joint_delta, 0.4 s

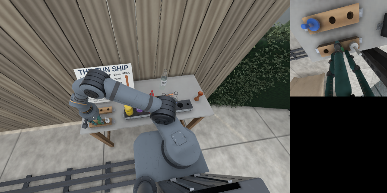R joints -18 -53 59 86 -10 41 31, 350 450 48, 0 0 -100, 49 -87 0, 46. Torso joints 818. Camera 9 158 839, 54 -8 -84, -15 -99 0

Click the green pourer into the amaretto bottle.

R503496505502503488503500
